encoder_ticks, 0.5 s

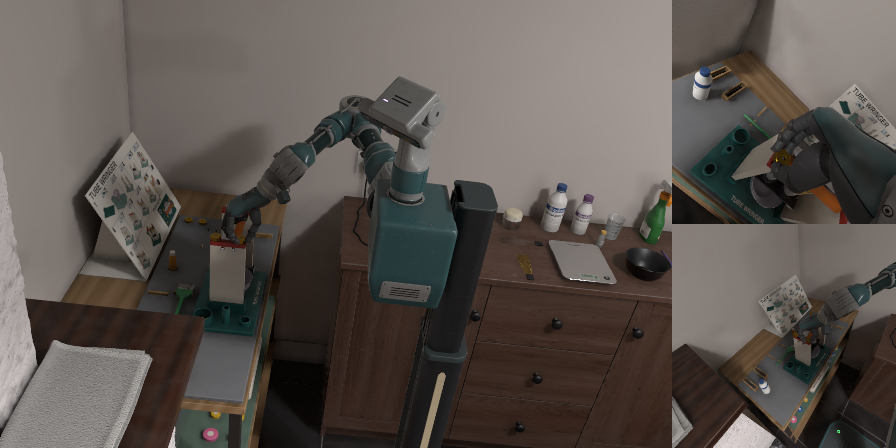R joints 113 75 -115 141 58 -63 63, 417 -176 259, 1 1 -100, 98 20 1, 15, tips 15 33 124, 24 59 124, 5 65 125, -10 43 56, -22 42 51. Torso joints 714. Base. Camera 210 1233 1194, -1 -85 -52, -99 -5 10
3336,2898,736,3653,2712,1327,2770,15,15,33,124,24,59,124,5,65,125,-10,43,56,-22,42,51,714,0,0,2048

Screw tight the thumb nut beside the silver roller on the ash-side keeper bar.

3333,2884,741,3659,2699,1298,2819,0,19,64,110,22,48,120,5,47,117,-10,44,56,-22,42,51,714,0,0,2048
